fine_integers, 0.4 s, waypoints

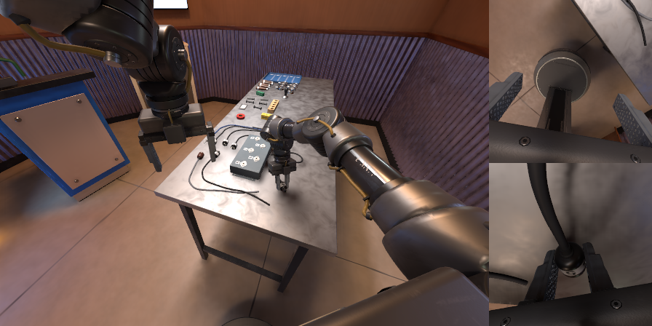R 577 -330 26, -35 0 -94, 0 -100 0, 30. L 456 21 364, 0 0 -100, 0 -100 0, 110. Camera 131 -24 626, 71 -21 -67, -28 -96 0
57661,-32971,2576,30906,1,-5558,3039,45644,2120,36405,-31390,1,44,11000

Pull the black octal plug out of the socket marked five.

57701,-32889,2056,30933,-9,-5487,0,45669,2128,36590,-31403,-12,23,11000
